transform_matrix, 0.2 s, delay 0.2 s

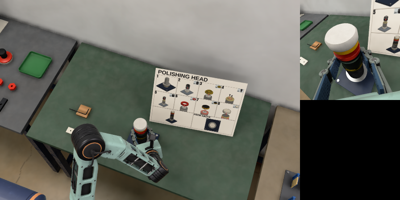R 458 -123 153, 75 40 -53, 48 -88 0, 55. Base. Camera -153 -289 1614, 47 10 -88, 20 -98 0
matrix: 0.465 0.475 0.747 0.458 0.250 -0.880 0.404 -0.123 0.849 -0.001 -0.528 0.153; gripper: 0.055
base: 0.000 0.000 0.000

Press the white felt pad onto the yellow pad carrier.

matrix: 0.465 0.474 0.747 0.458 0.250 -0.880 0.403 -0.123 0.849 0.000 -0.528 0.161; gripper: 0.045
